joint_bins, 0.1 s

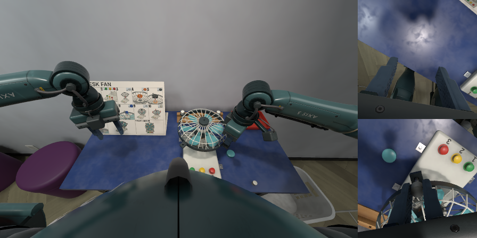R joints 72 55 -77 127 -99 94 26, 354 -196 992, -1 1 -100, -69 72 1, 17. L joints 99 64 -97 127 -86 89 -98, 354 240 1039, -1 0 -100, 32 -95 -1, 57. Torso joints 461. Base. Head 0 48. Camera 108 0 1387, 67 0 -74, 0 -100 0

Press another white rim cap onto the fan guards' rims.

128 128 128 128 127 128 128 0 128 128 128 128 128 128 128 133 128 128 128 128 128 128
